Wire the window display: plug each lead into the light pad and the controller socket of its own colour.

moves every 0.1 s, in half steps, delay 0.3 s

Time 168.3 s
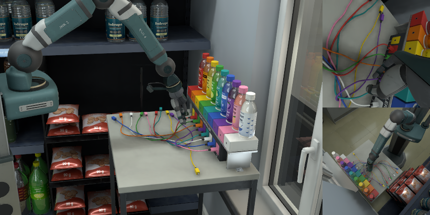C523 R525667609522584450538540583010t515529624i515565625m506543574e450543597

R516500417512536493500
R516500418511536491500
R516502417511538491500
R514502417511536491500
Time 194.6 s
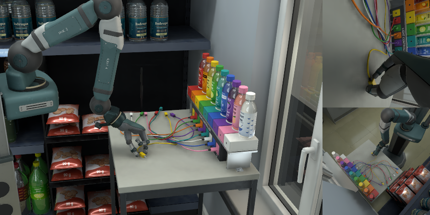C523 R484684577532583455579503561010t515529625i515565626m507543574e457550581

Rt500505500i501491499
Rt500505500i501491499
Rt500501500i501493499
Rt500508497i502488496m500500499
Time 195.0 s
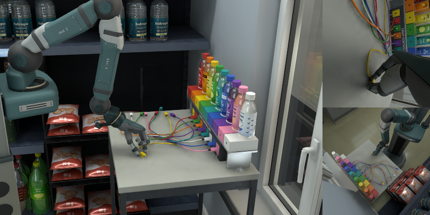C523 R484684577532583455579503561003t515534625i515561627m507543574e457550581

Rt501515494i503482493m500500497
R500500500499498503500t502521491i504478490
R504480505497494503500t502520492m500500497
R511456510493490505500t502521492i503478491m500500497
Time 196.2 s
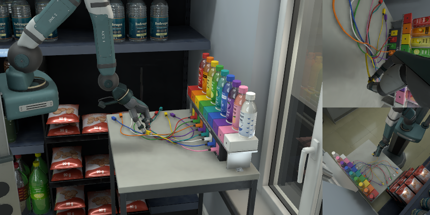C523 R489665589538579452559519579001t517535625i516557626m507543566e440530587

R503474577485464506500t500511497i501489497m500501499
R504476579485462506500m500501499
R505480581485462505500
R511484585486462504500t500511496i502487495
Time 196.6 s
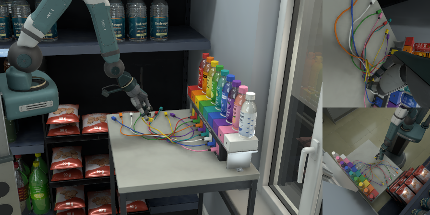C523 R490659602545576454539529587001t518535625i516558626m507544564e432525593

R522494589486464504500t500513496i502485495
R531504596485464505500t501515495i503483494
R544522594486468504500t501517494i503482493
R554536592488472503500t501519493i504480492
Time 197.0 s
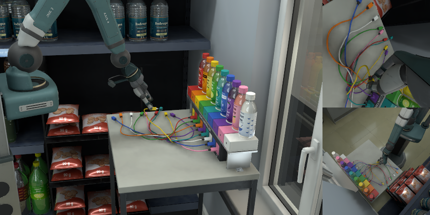C523 R492655620555573460511541590001t518535625i516558626m507545563e428523599

R561550584492478501500t501521492i504478491
R564554577494482501500
R561552565494488501500
R555544555496490500500
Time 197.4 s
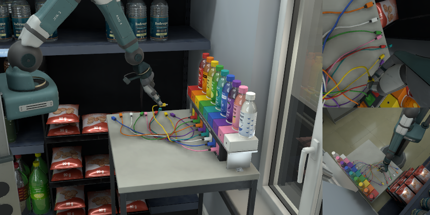C523 R501658636561571465492549587001t517535625i516557626m507545563e433530608

R547536543497494499500
R542530532497496499500
R543528523
R545526517500502500500
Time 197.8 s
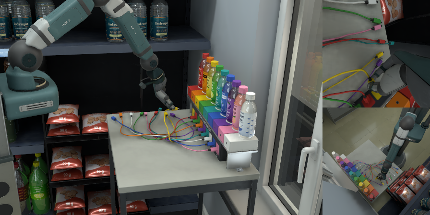C523 R515670651564570469482553583001t515536624i517557626m507545563e443544616

R543522514t505520492
R537518510
R522512506
R510504502
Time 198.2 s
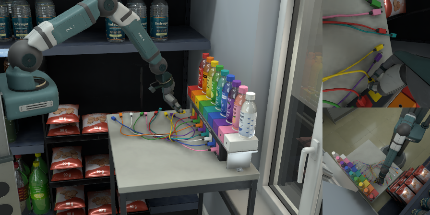C523 R523675655564570468482554582001t515536624i517557626m507545563e448554619

Rt504518494i502481493
Rt503512496i500487495
R500500500502502499500t503510497i500489496
R503498503503504501500
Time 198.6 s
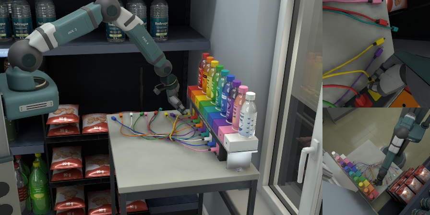C523 R528677656564570468482554582001t516535624i517557626m507545563e451559620

R507498506504508500500i502490497
R510498507504508500500
R511500504
R511498504
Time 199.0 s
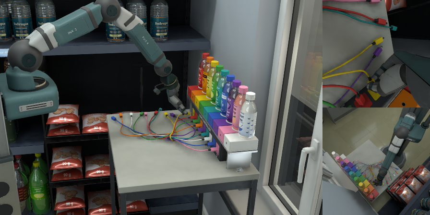C523 R529677657563571467484553583002t517535625i516557626m507545563e451559620

R510500502500502500500
R510500502t502512497i501488496
Rt501514496i501486495
Rt501516495i502484494
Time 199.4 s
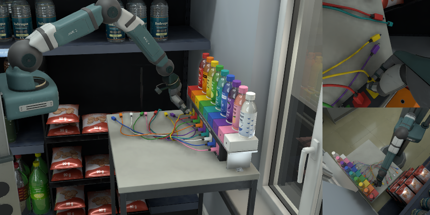C523 R531677658562571467486552585002t517535624i516558626m507545563e452560620

Rt500517494i503482493
Rt500519493i503480492
R506498499498498501500t501526489i505474488
R507498501491494510500t502533484i507467483
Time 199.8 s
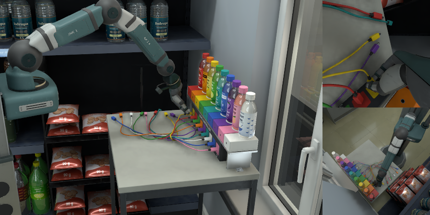C523 R531677658561572466486551585001t518535625i516557626m507545563e452561620

R509498500487490515500i507467482
R511498500t502533484i507466482
R511498500497498503500
R513498501
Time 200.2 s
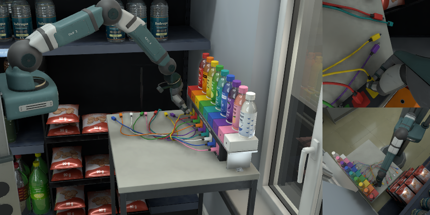C523 R531677658559573465482554582000t519536624i516557626m507545563e452562621

R515498500500500500500
R520498500
R522498499t500532484
R522498499
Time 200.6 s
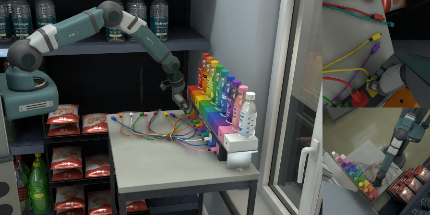C523 R532677658557574464479556580000t519536624i516557626m507545563e453564621

R522496499
R522498499501500497500
hold
Ri507465481
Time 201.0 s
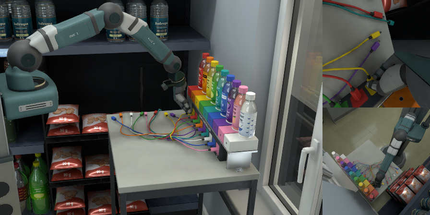C523 R534677658557574464478556580000t520537624i516558626m507545563e454566621

R517498499
R514498498t499520492i504477490
R506500499t500503499i501496499
R499500498t500498500i500502500
R497500499t500496500i500503500
R495494502500498500500t498492500i499508499m500500502
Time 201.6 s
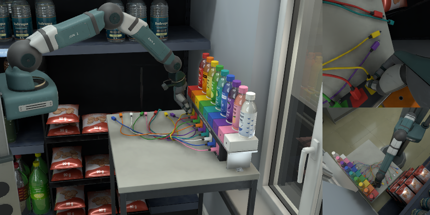C523 R534677658557573464478556580000t521537624i516558626m507545563e454566621

R483480510500496500500t496490500i499508498
R465470515502500499500t496494500i500506498m500499507
R449466518507510501500t496498500i500501499m500497506
R440470518512520503500i500499500m499499507
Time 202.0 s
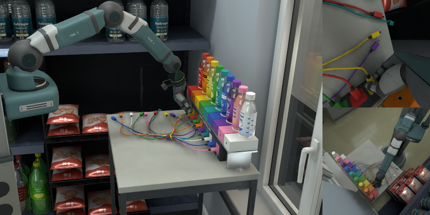C523 R533676658558573464478556580008t520531624i515564626m507545564e453565621

R441476515515528504500m499500505
R447484515518532505500
R461490515518534505500
R472492517518534505500m500500502
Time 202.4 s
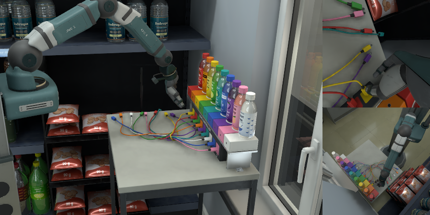C523 R523670662554576464485551585012t516527624i515567625m506543571e448555622

R481494517517534508500
R484496518517534508500
R486496517518534507500
R488498516518534505500
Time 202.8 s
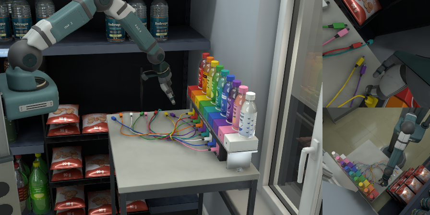C523 R515668665543583463504539592012t516528624i515567625m506543574e444550622

R490498517518534507500
R492498517518532507500
R492498517518532507500
R492498517518532507500
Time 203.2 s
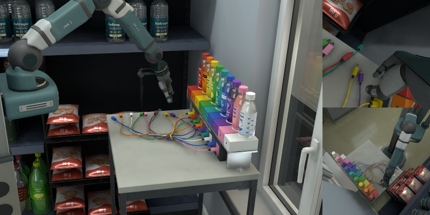C523 R512667668529589465525528593012t516528624i515567625m506543574e443548623

R492498517518534507500
R494498516520532506500
R494500516520532506500
R493500514519532509500
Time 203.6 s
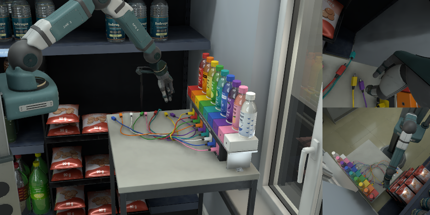C523 R510667672517594472545518588012t516528624i515567625m506543574e442548623

R491502515519532509500
R491502515521532508500
R493502514521532508500
R493502514522532510500
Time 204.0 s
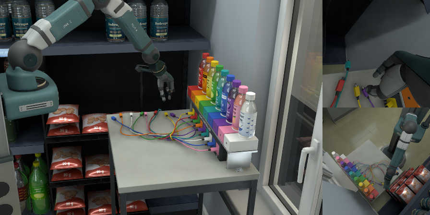C523 R508667675506598482563510577012t516528624i515567625m506543574e441548623

R491506515520530511500
R490508513519530509500
R492510512519528509500
R492512512518526507500
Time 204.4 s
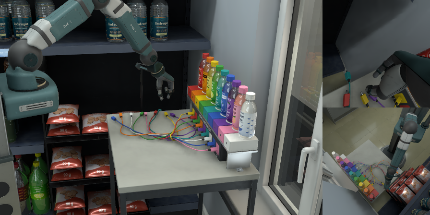C523 R506668679497600497579504562012t516528624i515567625m506543574e441548624

R491516510517524508500
R490524511517524508500
R487538510519524509500
R487546510517522508500
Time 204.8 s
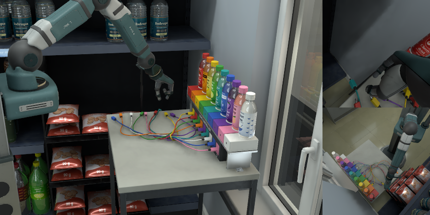C523 R504670682492599512589502546012t516528624i515567625m506543574e441549625

R488542507514516507500
R493528505509512505500
R496512502505506502500
hold
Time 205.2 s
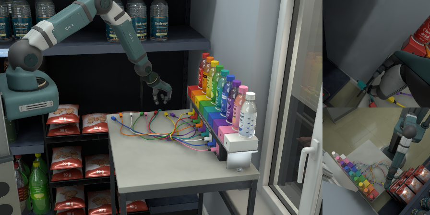C523 R501678685488596525595503532012t516528624i515567625m506543574e443554627

R499500498
hold
R501506502
R500520509
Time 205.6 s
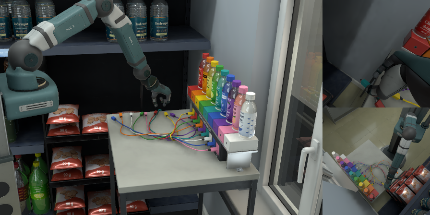C523 R501680685488595528596504528012t516528624i515567625m506543574e443556629

R498534514500498500500
R498538510
R499530503
R499516498
hold
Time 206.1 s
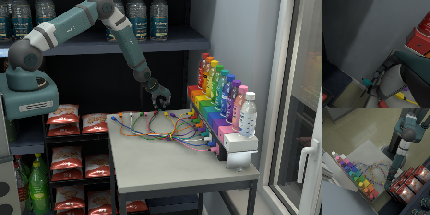C523 R500684687488595528596504529012t516528624i515567625m506543574e444559630

R500500500
Rt500504500i500497500
hold
Ri500496500
Rt499503500i500496500
